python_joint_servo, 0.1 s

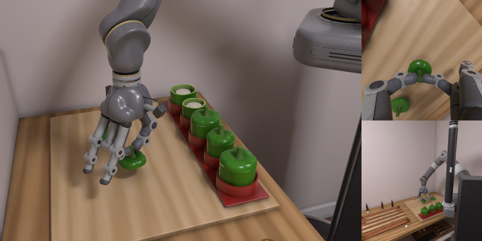R joints -29 53 24 95 -43 42 -16, 462 434 80, 2 4 -100, 26 97 5, 8, tips 0 -21 157, 30 102 174, 0 11 159, -30 99 175. Torso joints 913. Base. Camera 62 1021 569, 36 -79 -50, -91 -41 -1
arm.servo_j([-0.500, 0.927, 0.425, 1.661, -0.742, 0.731, -0.288])
arm.gripper.move(0.008)
arm.move_thumb(0.000, -0.021, 0.157)
arm.move_index(0.030, 0.102, 0.174)
arm.move_middle(0.000, 0.011, 0.159)
arm.move_ring(-0.030, 0.099, 0.175)
torso.move(0.913)
base.move(0.000, 0.000, 0.000)

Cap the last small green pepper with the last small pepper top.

arm.servo_j([-0.423, 0.833, 0.435, 1.806, -0.727, 0.681, -0.298])
arm.gripper.move(0.000)
arm.move_thumb(0.000, -0.016, 0.155)
arm.move_index(0.030, 0.107, 0.170)
arm.move_middle(0.000, 0.004, 0.156)
arm.move_ring(-0.030, 0.098, 0.175)
